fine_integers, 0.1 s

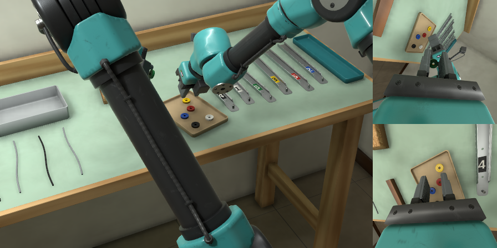R 735 118 67, 47 21 -86, 17 -98 -14, 27. L 660 247 184, 56 -50 -67, 54 -39 74, 21. Camera -494 400 887, 78 -17 -60, -23 -97 -2
73502,11779,6663,-28572,-1893,-7405,2729,65953,24727,18415,20950,10282,3928,2117

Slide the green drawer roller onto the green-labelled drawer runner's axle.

73086,11392,8568,-27130,-2377,-7160,3429,65965,23396,18633,19839,10479,2855,1884
